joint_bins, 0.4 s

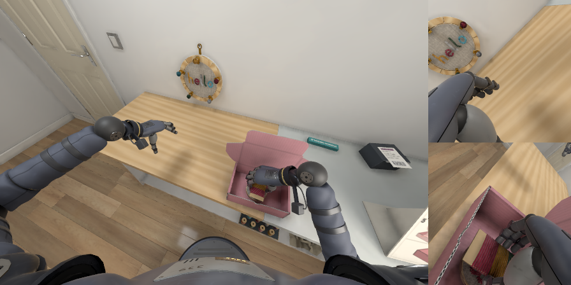R joints -7 22 0 131 51 -92 -45, 362 -183 65, 8 -4 -100, 38 92 0, 51, tips 15 13 124, 20 79 125, 4 80 126, -12 80 122, -27 76 109. L joints 42 61 -47 117 61 -52 13, 525 209 167, 14 -10 -99, -81 57 -17, 96, tips 15 12 123, 21 -106 124, 4 -107 125, -13 -107 121, -28 -104 102. Torso joints 724. Base. Head 0 50. Camera 127 0 632, 64 0 -77, 0 -100 0

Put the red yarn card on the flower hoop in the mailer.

119 125 125 116 122 143 114 96 128 128 128 128 128 128 128 128 128 128 128 128 128 128 128 128 128 128 128 128 128 128 255 128 128 128 128 128 128 128 128 128 128 128 128 128 128 128 129 128 128 128 128 128
